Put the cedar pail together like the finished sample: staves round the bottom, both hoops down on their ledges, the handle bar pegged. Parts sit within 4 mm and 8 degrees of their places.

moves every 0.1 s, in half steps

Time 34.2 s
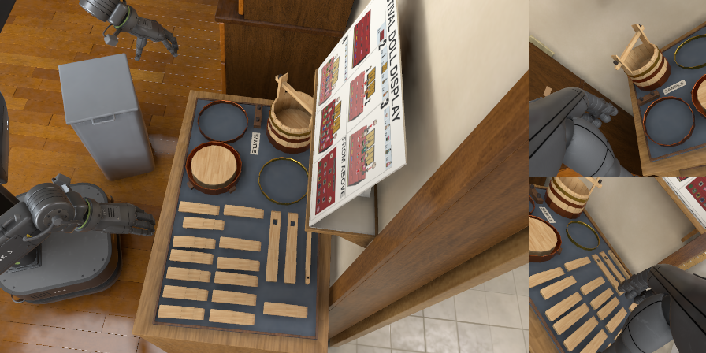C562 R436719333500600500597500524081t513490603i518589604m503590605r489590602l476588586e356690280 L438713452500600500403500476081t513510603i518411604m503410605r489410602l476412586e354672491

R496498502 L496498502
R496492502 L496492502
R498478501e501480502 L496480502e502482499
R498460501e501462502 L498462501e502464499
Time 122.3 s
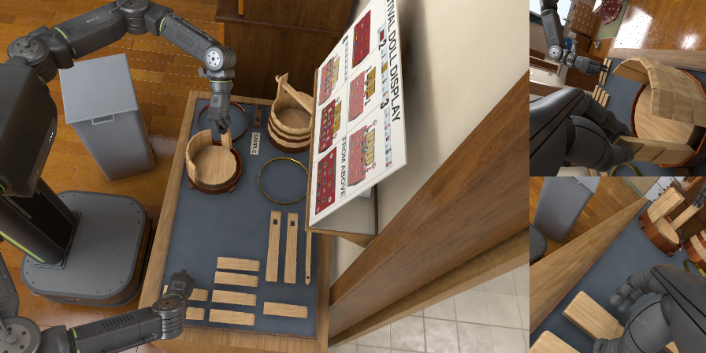C562 R459785312500600500507500600039t513514604i520565605m505565605r492534555l482533550e395711269 L484757425533593482538505593002t512469605i521456606m505454605r491464547l482465543e418715493

hold
hold
hold
hold
L497484499
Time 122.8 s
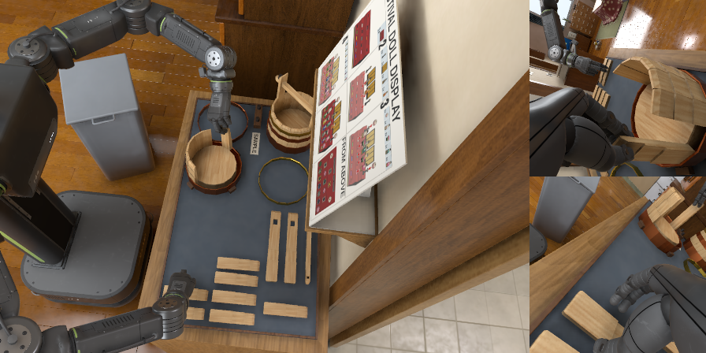C562 R459785312500600500507500600039t513514604i520565605m505565605r492534555l482533550e395711269 L484757425533593482538505593002t512469605i521456606m505454605r491464547l482465543e418715493

L497470499
L498470501
hold
hold
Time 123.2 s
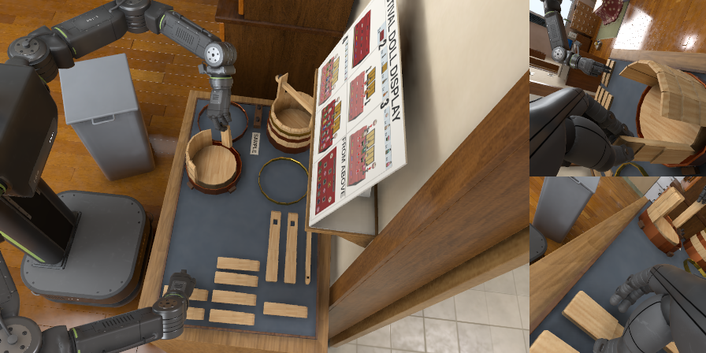C562 R459785312500600500507500600039t513514604i520565605m505565605r492534555l482533550e395711269 L484753425533593482538505593002t512470605i521456606m505454605r491464547l482465543e418714493

Lt504484494m499507496
hold
L497498499
L499500498501500502500
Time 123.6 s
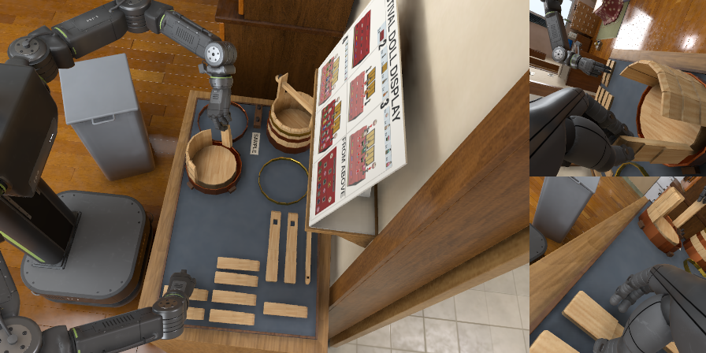C562 R459785312500600499507500600039t513514604i520565605m505565605r492534555l482533550e395711269 L484753425533593482538505593002t513470605i521456606m505454604r491464547l482465543e418714493

L499504498502500504500
L499508498504498504500
L499510498
R498498501500502500500 L499510498
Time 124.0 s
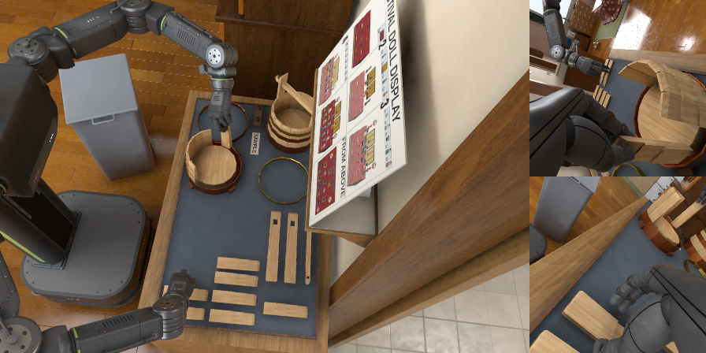C562 R459785312500600499507500600039t513514604i520565605m505565605r492534555l482533550e395711269 L484754424531594484537504593002t513470605i521456606m505454604r491464547l482465543e419714492

L497512499501500502500
L498512501
L496512502
L498512501
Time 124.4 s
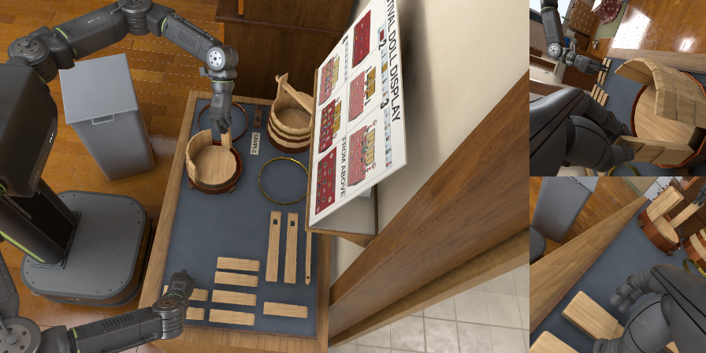C562 R459785312500600500508500600039t513514604i520565605m505565605r492534555l482533550e395711269 L484756424530594484537504593002t513470605i521456606m505454604r491464547l482465543e419715491

L496510500
L497508499
hold
L498502501
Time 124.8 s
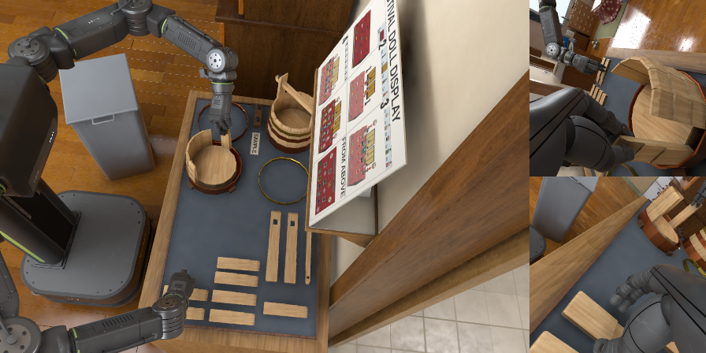C562 R459785312500600500508500600039t513514604i520565605m505565605r492534555l482533550e395711269 L484758424530594484537504593002t513470605i521456606m505454604r491464547l482465543e419715491

hold
hold
R497506499 L498510501
R497514499503498501500 L496520502
R497520499 L496528502
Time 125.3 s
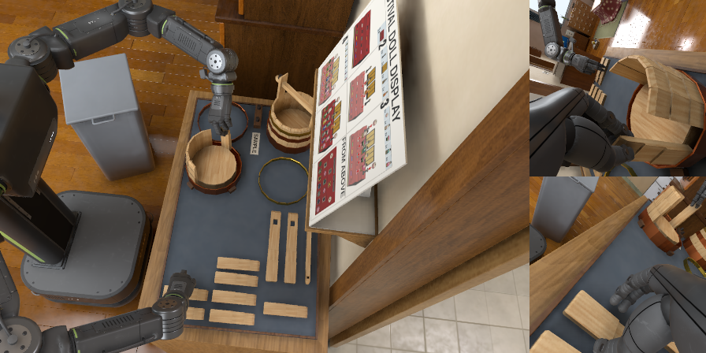C562 R459786312500600500508500600039t513514604i520565605m505565605r492534555l482533550e395712269 L484759424530594484537504593002t513470605i521456606m505454604r491464547l482465543e419716491

R498520501t500502500i500498500m500497500 L496530502t503488496i498506498m500505498
R498516501t500508500i500492500m500495500 L498522501501500497500t501496499i499502499m500502499
R497508499t500505500i500495500m500495500 L498514501t500501500i500499500m500499500
Rt500504500i500495500m500495500 L498506501t500501500i500499500m500499500
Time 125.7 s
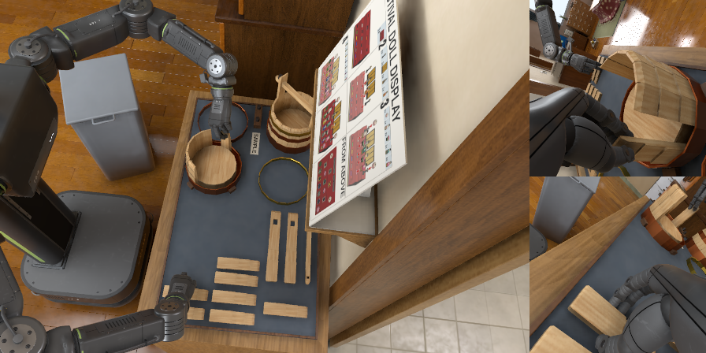C562 R459789312500600501507499600030t513518604i520560605m505561605r492534555l482533550e396713270 L484763425531594484537503593004t512471605i521455606m505453605r491464547l482465543e419718491

R497500499t500498500i501500500m500495500 L498502501500500500500t500501500i500498501m500498500
Rt500502500i500499500m500499500 Lt500502500i500498500m500497500
Rt500508499i500497499m500498499r500500499l500500499 L497496499t500505499i499493500m500494500r500501501l500501501
Rt501513497i499495499m500497498r500500497l500500498 L495478498t500507499i500489499m500491500r500501504l500501503
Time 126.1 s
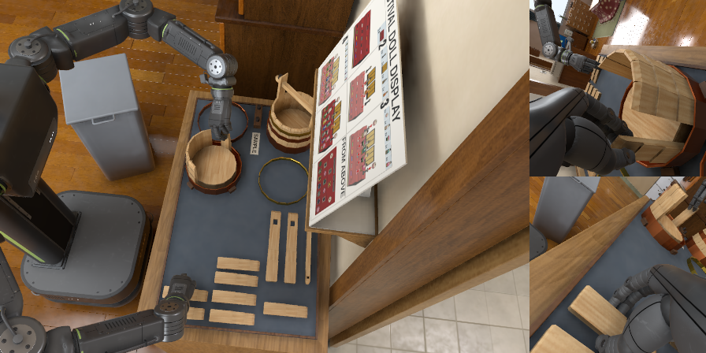C562 R459789312500600501507499600028t513518605i520559605m505559606r492534555l482533550e396713270 L484764425531594484537503593010t512473605i521452607m505450605r491465547l482465543e419718491

R496496502i499495499m500496498l501500498 L491458496499500503500t500504499i499490499m500494500r500501503e505480497
R495476507501498497500t501512497i499493499m500494498l501501498 L480446487496500509500i499496499m500498501r500501506l501502503e505478497
R490456516505492493500t501511498r500500498l501501498 L468444476493500517500l501502503e504478498
R480444537513478485500r500500498l500500498 L451448464490500525500i500501500
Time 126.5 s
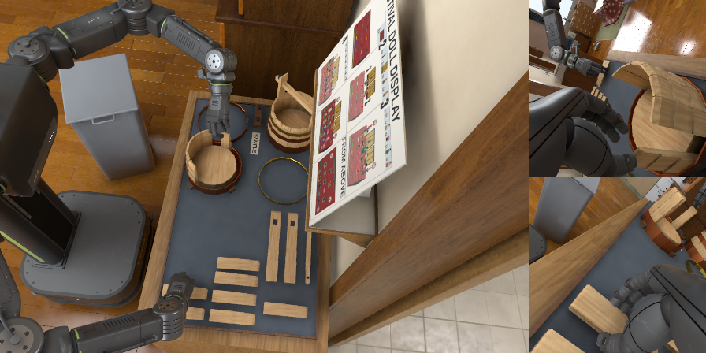C562 R458787313501600501506498600026t513520604i520559605m506559605r492534552l483534547e395712269 L481757423527595483537506593021t512477604i520443605m505444605r492466553l482468547e419715492

R469442558520464477500r500500498l500500498 L437454455487500531500r500500502
R457446580528452471500e478498487 L429456448484500535500l500500501
R448448593531444464500r500500498l500500498 L426458445483500538500
R445452601535440462500 L425460444484500539500
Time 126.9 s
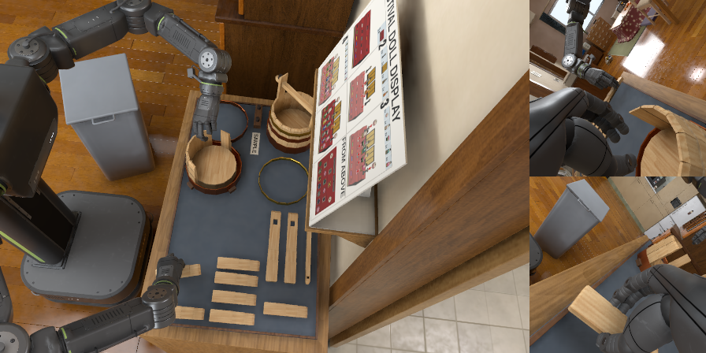C562 R453778324514598516481487597026t513520604i520558605m506559605r492534550l482534545e391712267 L470749414509596475534520592021t512478604i520444606m505445606r492466555l482468549e419714492

R444452604536438460500 L425460444484500539500l500499501
R445454605538436461500r500501498l500501499 L424460442484500539500e503502496
R447454605538436459500 L424462442484500539500e503502496
R447454605538436459500 L424462442481500538500e503504496
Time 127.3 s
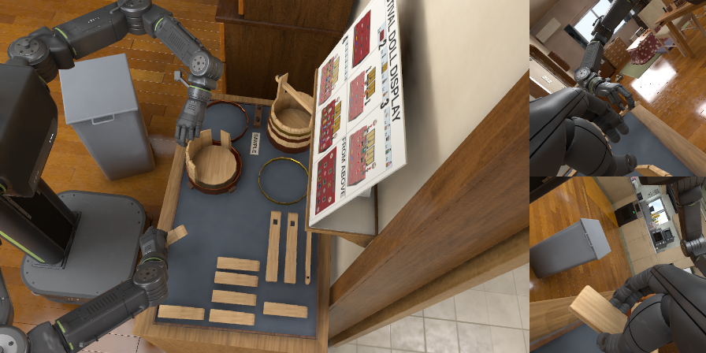C562 R445770342525587542445477580026t513520604i520558605m506559605r492535548l482534543e391714267 L457743404488594467528535589021t512478604i520444606m505445606r492466555l482467550e419714491

R447454605538438459500 L425464444481500538500
R448454606538436461500r499501499l500501499 L425466444483500538500
R450454605537436462500e544548534 L428474444484500535500
R452456605537436462500e548562543 L432492444487500529500e505536488
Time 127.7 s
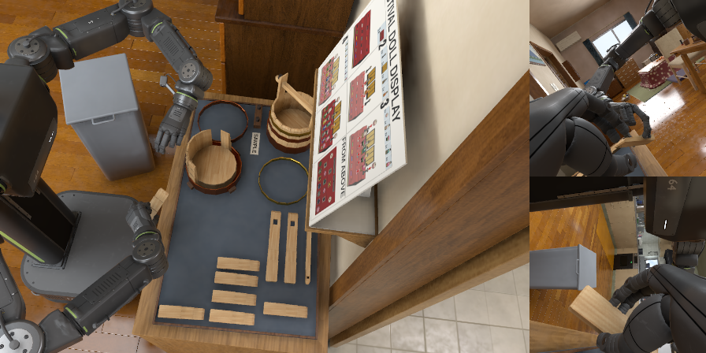C562 R436762361523570568415480549026t513520604i520558605m506559605r491536547l482535543e396718271 L444737394469585458519549585021t512478604i520444606m505445606r492466555l482467550e420716490

R453458599535442462500e549562549 L439510450489500523500
R466470571527458473500e534548537 L458514465
R481482538e520526521
L490504494
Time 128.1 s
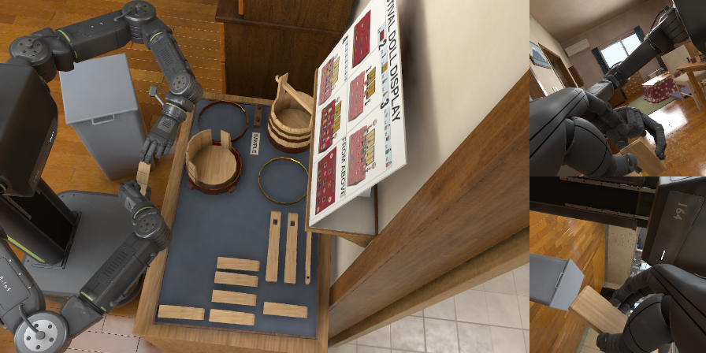C562 R430756374513555583403490522026t513520604i520558605m506559605r491536547l482536542e403727277 L437738388461580454513554583021t512478604i520444606m505445606r492466555l482467550e421721489

hold
hold
hold
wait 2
R497502499
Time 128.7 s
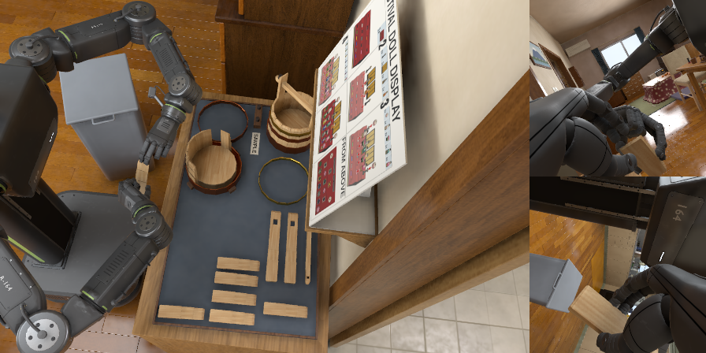C562 R430755374513554583403490521026t513520604i520558605m506559605r491536547l482536542e403727277 L436739388461580454513554583021t512478604i520444606m505445606r492466555l482467550e421721489

hold
hold
hold
hold
L496498493505500502500
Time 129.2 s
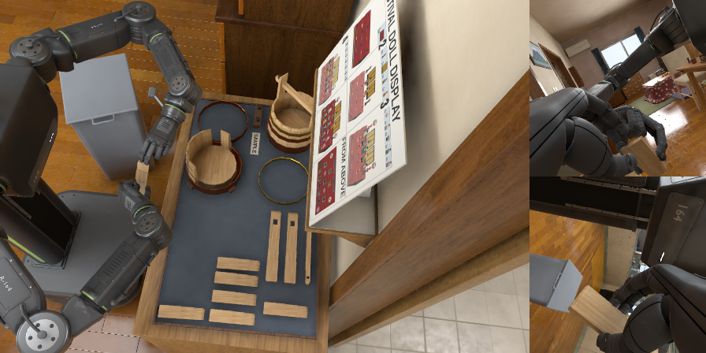C562 R430756374513554583403490521026t513520604i520558605m506559605r491536547l482536542e403727277 L436739388461580454513554583021t512478604i520444606m505445606r492466555l482467550e421721489

L496500487510502502500
L492506484
L489512483
L487516487503500501500
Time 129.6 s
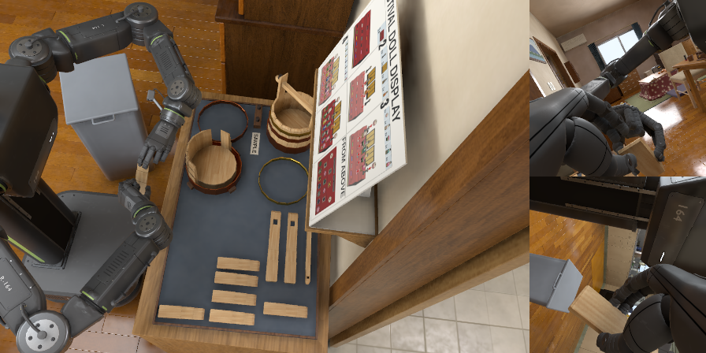C562 R430756374513554583403490521026t513520604i520558605m506559605r491536547l482536542e403727277 L435740385460581458514551585021t512478604i520444606m505445606r492466555l482467550e422720487

R498498501 L487520488t500498501i500504500m500503500
L489516492t500496501i500506500m500506500
L493510495t500495500i500506500
L494504496t500494500i500506500m500506500
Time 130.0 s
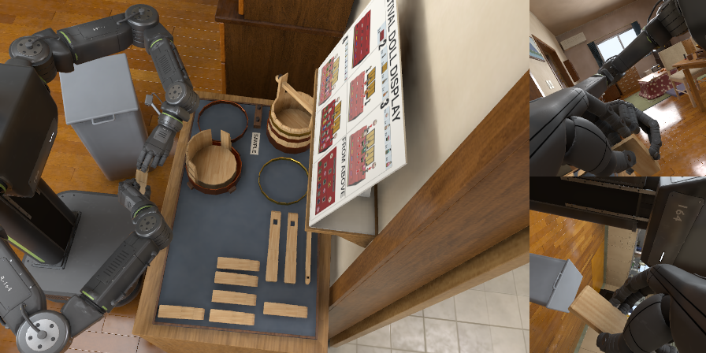C562 R430756374513554583403490521026t513520604i520558605m506559605r491536547l482536542e403727277 L434742384459581459513550585011t512474605i520450606m505450606r492466555l482467550e423721486

Lt500494500i500506500m500506500
Rm499495499 L497500499t500495500i500506500m500506500
Li500505499
Lt501494498i499503499m500502498
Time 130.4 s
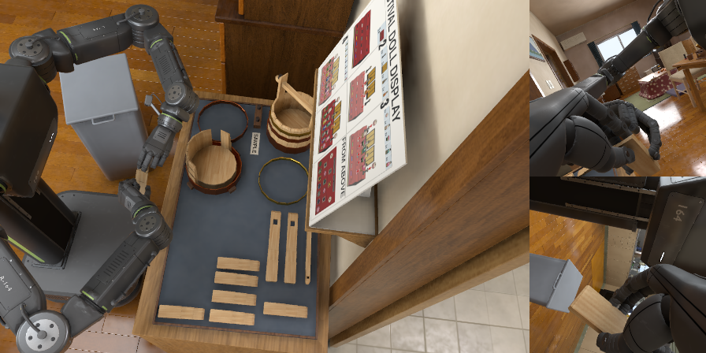C562 R430756374513554583403490521026t513520604i520558605m505559605r491536547l482536542e403727277 L434743384459581459513550585004t512471605i521455606m505455606r492466555l482467550e423722486

Rt500509498i500495499m500497499 Lt501488496i499503498m500504497r500500498l501500498
Rt500503500i500498500m500499500 Lt502485494i498504497m499505496
Rt500499500i500501500m500501500 Lt501487495i498505497r500500497
Rt500499500i500501500m500501500 Lt501487496i498507498m499507497l501500498
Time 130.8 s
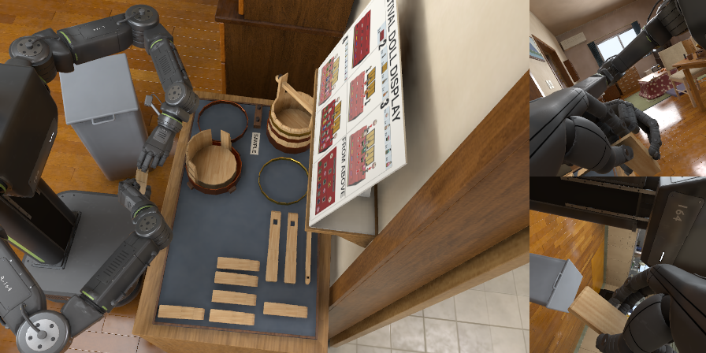C562 R430756374513554583403490521029t513518605i520559606m505559605r491536547l482536542e403727277 L434743383459581459513550585003t512469604i520454605m505454605r492466553l482467548e423722486

Rt500499500i500502500m500502500 Li499508498r500500498
Rt500498500i500503500m500503500 Lr500500498l500500498
Rt500495500i500506500m500506500r500499501l500499501
Rt500494500i500506500m500506500r500498503l501497502 Lr500500498l500500498
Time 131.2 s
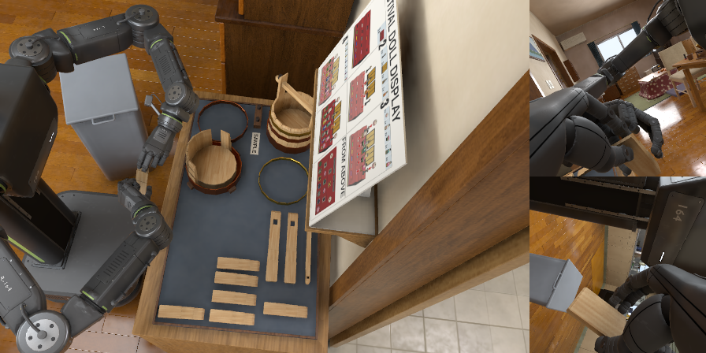C562 R430756374513554583403490521037t513515605i520564606m505564605r491535547l481535543e403727277 L434743383459581459513550585002t512469605i520455606m505454606r492467551l482467546e423722486

Rt500496500r500499505l500499503
Rl501498504 Lr500500498l500499498
Rr500500502l500499505
Rr500501503
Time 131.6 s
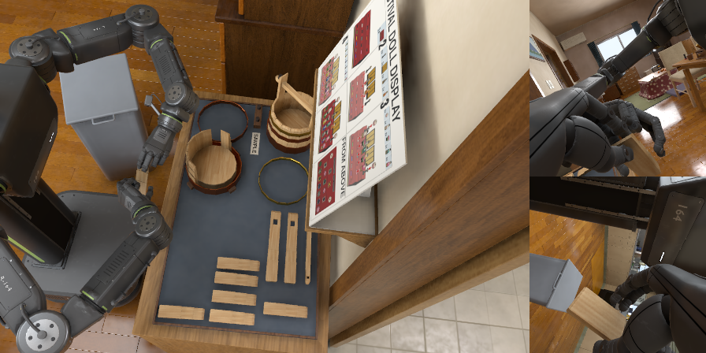C562 R430756374513554583403490521043t513512605i520567606m505567605r491534552l482532548e403727277 L434743384459581459513550585002t512470605i521455606m505454606r492467549l482466544e423722486

R499496494 Lr500499499l500499499
R497484463496506502500r500500502
R500472428494512505500 L502498504502496499500
R507478403488526513500r500500501l501500501e437468449 L520488513504474504500
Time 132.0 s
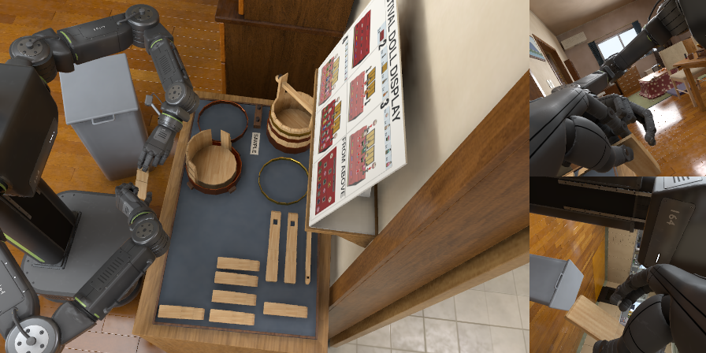C562 R431753367515556582404489526043t513512605i520567606m505567605r491534554l482532549e399725274 L434743384460582458512550586002t512470605i521455606m505454606r492466548l482465543e423722486

R520490392481540521500t500502500i500497500m500497500r500499501e429464448 L541480524510450511500t502486495r500499499
R531508391475552526500t500505499m500497499l501501500 L560472535513432513500
R538516392470558530500t500502500m500498500 L567468540514424515500
R542524392469562531500 L570466541515420517500
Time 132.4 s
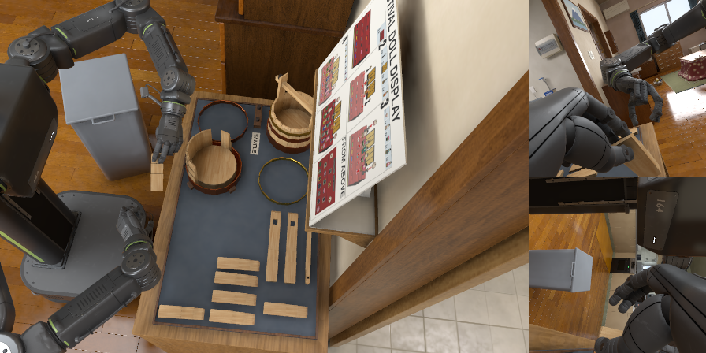C562 R436755349527569566418481554037t513515604i520564606m505565605r492534555l482533550e387720266 L444739389470582452476542587002t512469605i521455606m505454606r492465547l482465543e417715493

R546526390470562533500 L569466539515420517500e463418534
R546526390470564533500 L569466539515420517500
R547526392469564531500 L568466538515420517500
R547526392467564532500 L568468538515420517500
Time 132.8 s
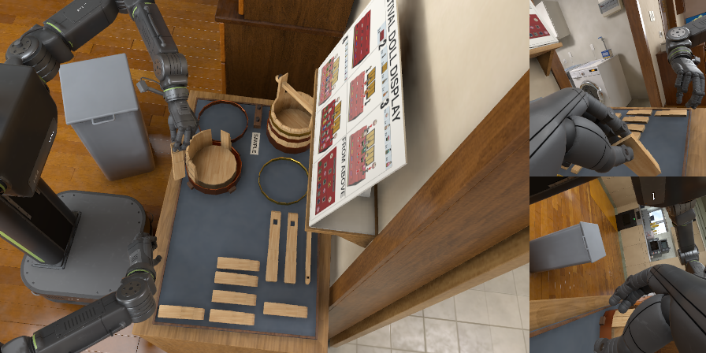C562 R444760330532585542447480582038t513514605i520564606m505565605r492534555l483533550e380717262 L457734395485585449435530570002t512469605i521455606m505454606r492465547l482465543e412701498

R547526392467564532500 L570472537516420514500
R548526391467564532500 L570484537516420514500
R549528393469562531500e504484500 L572498538516418514500e509446473
R547536401470558529500 L572514538516418514500e522462464
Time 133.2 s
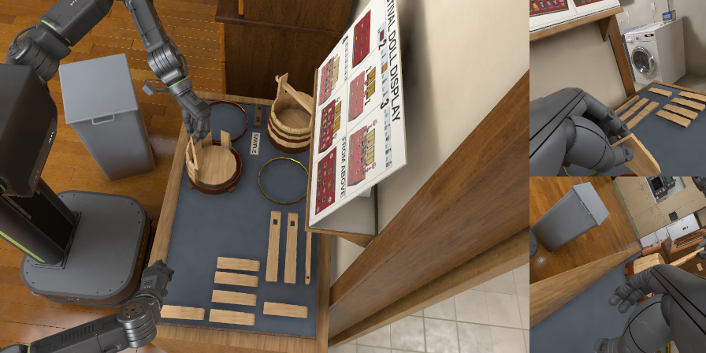C562 R452765311525596515483489598038t513514605i520564606m505565605r492534555l483533550e378715261 L469732401498588453409518537002t512469605i521455606m505454606r492465547l482465543e410689496

R542548414474550524500 L572524538516416514500
R530572438480538519500 L572532538517418516500
R519588462487524511500 L573534535517418516500
R509572482492512506500 L572536536519418515500
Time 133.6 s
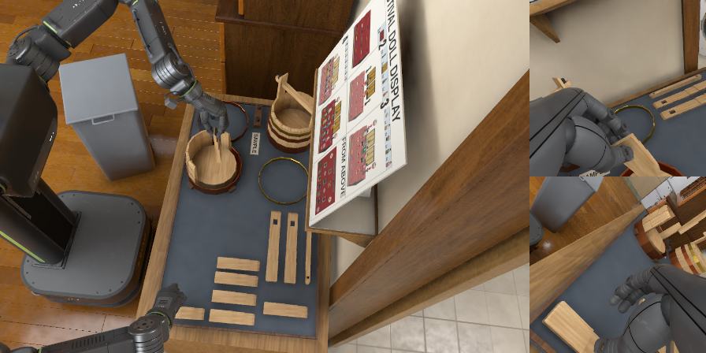C562 R457777300516599500505499600038t513514605i520564606m505565605r492534555l482533550e381716262 L481737407509593463400507493002t512469605i521455606m505454606r492465547l482465543e416685489

L571538534519418515500e556482416
L568538533519420515500e557486409
R496502502 L562540534517424516500e554494411
L543540532515434513500
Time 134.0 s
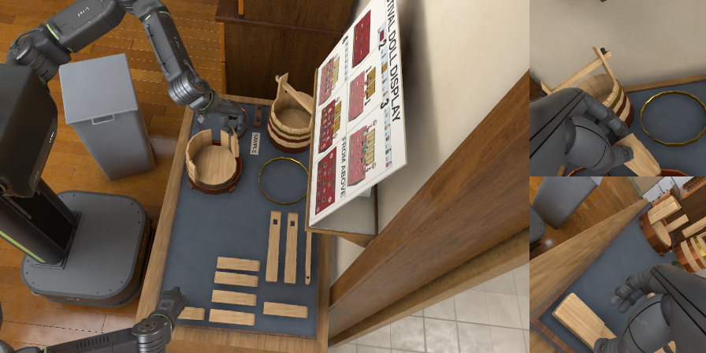C562 R457780299516599499506500600038t513514605i520564606m505565605r492534555l482533550e382717263 L493744413514596477413501451002t512469605i521455606m505454606r492465547l482465543e425683476

L522542531512448510500
L496544529508466507500
L478542527504482504500
L473532518
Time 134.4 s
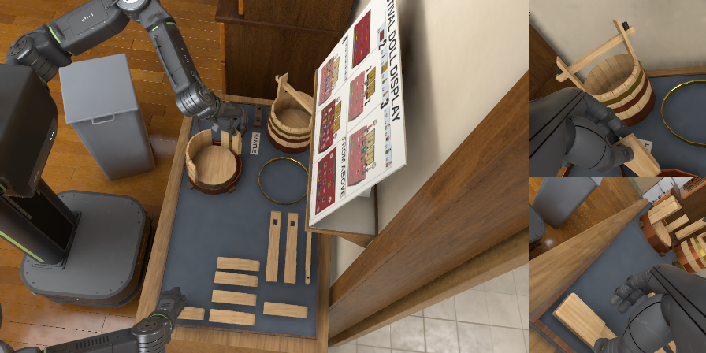C562 R457780299516599499505500600038t513514605i520564606m505565605r492534555l482533550e382717263 L493751418513598484424500435002t512469605i521455606m505454606r492465547l482465543e428685471

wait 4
R498498501
hold
hold
R499496503 L497500504
hold
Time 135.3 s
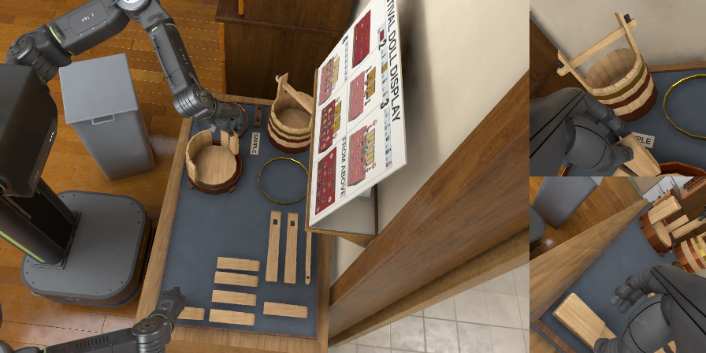C562 R457780299516599499505500600038t513514605i520564606m505565605r492534555l483533550e382717263 L492752419513598484424500435002t512469605i521455606m505454606r492465547l482465543e428686472

hold
L499498503
hold
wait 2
R498500501 L496500502500498500500
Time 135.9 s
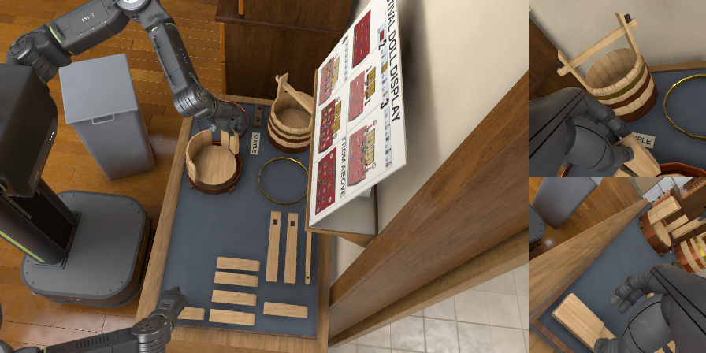C562 R457780299516599499505500600038t513514605i520564606m505565605r492534555l483533550e382717263 L492752419513598484424500435002t512469605i521455606m505454606r492465547l482465543e428686472

R498504501 L494504505501496497500i498508497r499499500
R498508501 L492506506502494495500
R496510502 L491508509
R496510502 L491510509502496495500
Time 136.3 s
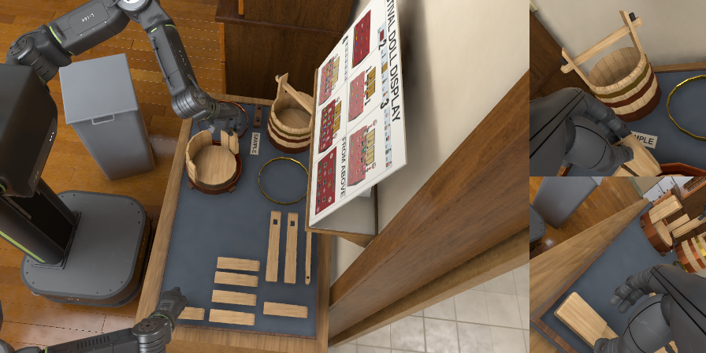C562 R457782299516599499505500600038t513514605i520564606m505565605r492534555l482533550e382717263 L491753420516598485426502433002t512469605i521455606m505454606r491464547l482465543e428686472

R498510501 L493512508501496497500
R498510501 L496512504
R498510501 L497512504
R498510501 L496512502e504502494
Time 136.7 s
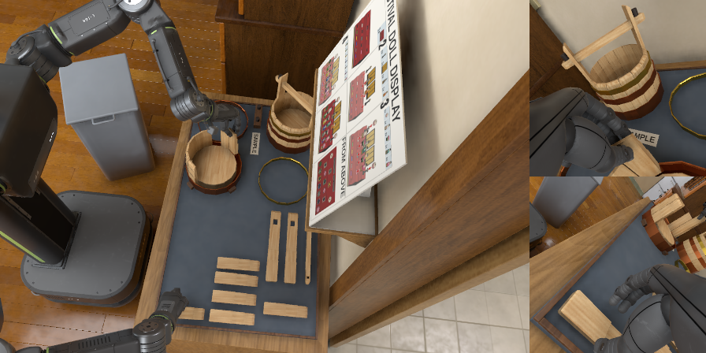C562 R457784299516599499505500600038t513514605i520564606m505565605r492534555l482533550e382718263 L490755420517598486427503432002t512469605i521455606m505454606r491464547l482465543e429687472

R496510502 L496512502
R496508502 L496512502499500498500
L497512504
L497510504
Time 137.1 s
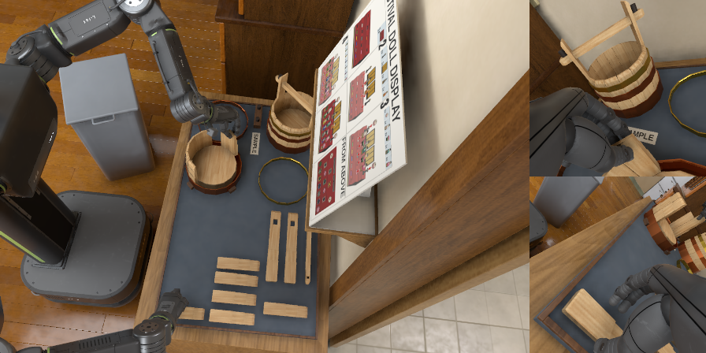C562 R457785299516599499505500600038t513514605i520564606m505565605r492534555l482533550e382719263 L490758421517597486427503432002t512469605i521455606m505454606r491464547l482465543e429688472

hold
hold
L498500501
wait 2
R501508502 L498510501
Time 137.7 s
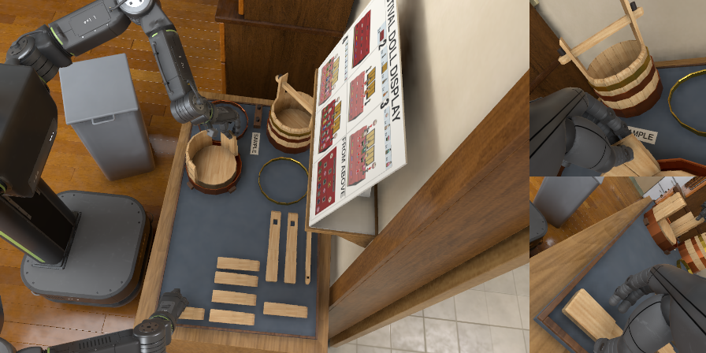C562 R457785299516599499505500600038t513514605i520564606m505565605r492534555l482533550e382719263 L490758421517597486427503432002t512469605i521455606m505454606r491464547l482465543e429688472

R502518504 L498520501
R501522506 L499528503
R499518507t500503500i500496500m500497500 L499530503t502490497i498506498m500505498
R498510505502500499500t500505500i500494500m500495500 L499522503t501496499i499502499m500502499
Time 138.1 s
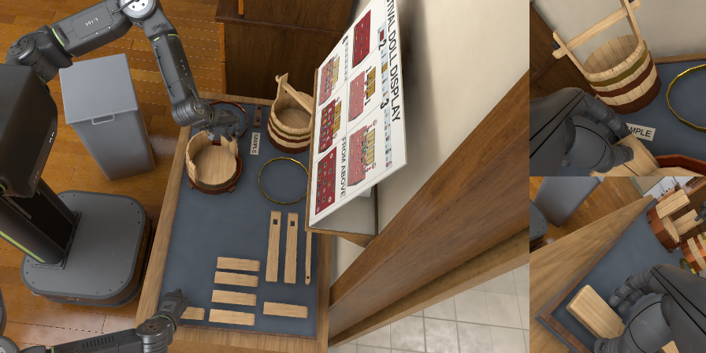C562 R457789300516599499505500600035t513515605i520562606m505563605r492534555l482533550e383720264 L490763421517597486427503432003t512470605i521455606m505454606r491464547l482465543e430690471

R497506504i500494500m500495500 L498512501t500501500i500499500m500499500
Rt500505500i500495500m500495500 Lt500501500i500499500
Rt500501500i500497500m500499500 L498502501t500502500i500498500m500498500
Rt500506499i499496499m500498499 Lt500502500i500498500m500497500
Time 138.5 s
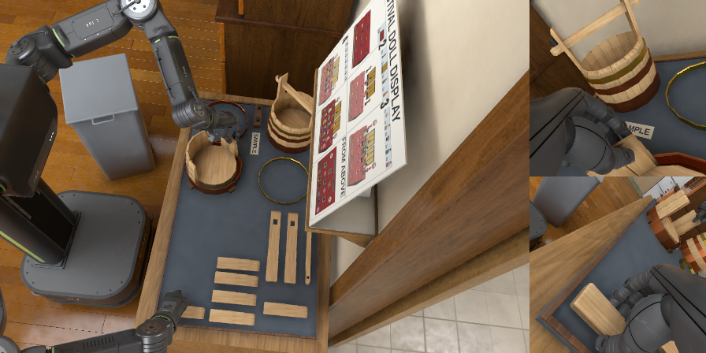C562 R457789300516599500505499600029t512517605i520558606m505559606r492534555l482533550e383721264 L490764421517597486427503432007t512472605i521453606m505452606r491464547l482465543e430691471

Rt501511497i499494498m500496498r500500498l500500498 L498496501500502500500t500505500i500493500m500494500r500501501l500500501
Rt501513497i499493498m500495498 L496474500500506500500t500506500i500491500m500492500r500501504l501502502
R499494503r500500497l500500498 L492450497499512498500t500504499r500501503l501502504e486472512
R496476506502498499500t501512497i499492498m500494498l500500498 L482440491498528496500m500497499r500501506l500501503e476468528
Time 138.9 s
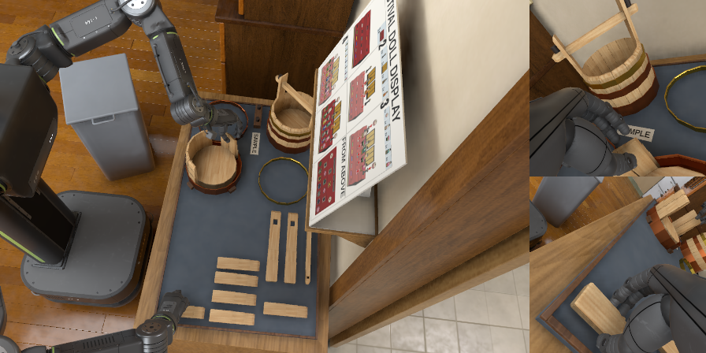C562 R457789300516599500505499600027t512519604i520558605m505558605r492533553l482533548e383721264 L490760420517597485424503435020t512477605i521444606m505444606r491466551l482467546e429690472

R495456516504496496500r500500498 L473442482495544494500i499499500e467472541
R487442538512488487500r500500498l501500498 L465450475494560492500l500500501e462486555
R481438561518478478500 L462456472491570491500r500500502l501500501e457492562
R475440584527470469500m500495499r500500498l500501498 L458460470491576491500l501500501e454498565
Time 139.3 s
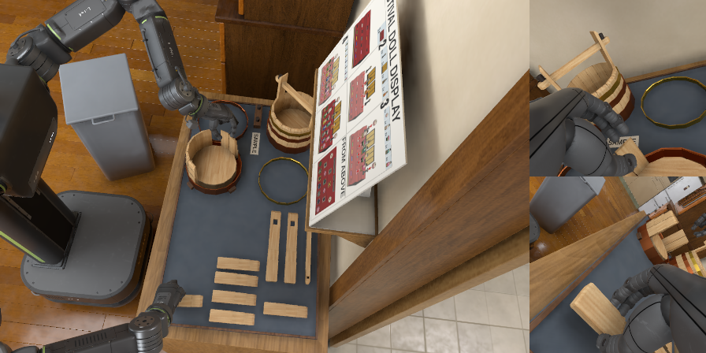C562 R456780307524597508497492600026t512519604i520557605m505558605r492533550l483533545e381719263 L485751416515596476407505464021t512477604i520444606m505444605r491466555l482467548e423686480

R471442599533464463500 L458460470490578489500l500500501e454502561
R469444607537462462500 L457462468490580489500l500500501e456504555
R469444612538460459500r500501498l500501498 L457462468490580489500l500500501e461514551
R468446614538458459500 L458462465490580489500l500500501e468520543
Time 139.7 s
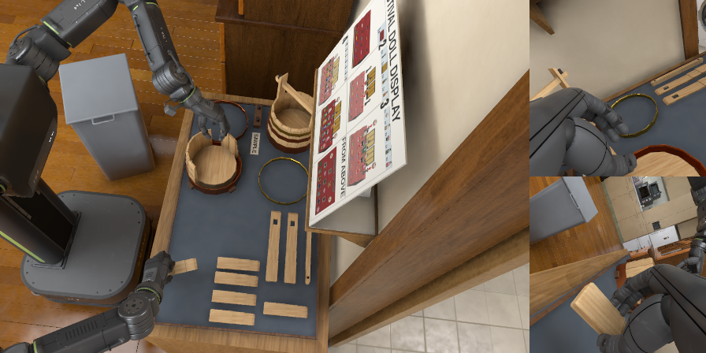C562 R451771325540586533472477593026t512519604i520557605m505558605r492534548l482535543e377719262 L477745410507594467401510508021t512477604i520444606m505444605r491466556l482467549e416686489

R468446614539458458500 L458462465490580489500e473510531
R469446614539458458500 L458462465488580490500l501500501e480500519
R469446614540458460500r500501500 L461460466488580490500e488504513
R471446613538460461500e534550523 L462458465488580490500
